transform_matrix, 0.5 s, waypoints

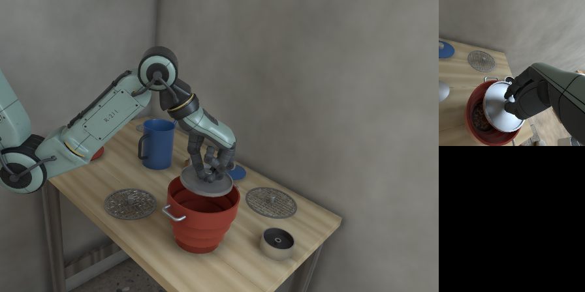R 415 -412 195, 0 1 -100, 64 -77 0, 3, tips 19 44 148, 31 68 150, 8 64 150, -14 51 68. Base. Camera -172 -747 589, 79 43 -43, 53 -84 14
matrix: 0.771 0.637 0.003 0.415 0.637 -0.771 0.005 -0.412 0.005 -0.002 -1.000 0.195; gripper: 0.003; thumb: 0.019 0.044 0.148; index: 0.031 0.068 0.150; middle: 0.008 0.064 0.150; ring: -0.014 0.051 0.068
base: 0.000 0.000 0.000

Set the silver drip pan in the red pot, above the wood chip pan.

matrix: 0.770 0.638 0.001 0.416 0.638 -0.770 0.000 -0.410 0.001 0.001 -1.000 0.121; gripper: 0.000; thumb: 0.020 0.053 0.146; index: 0.029 0.061 0.148; middle: 0.008 0.060 0.148
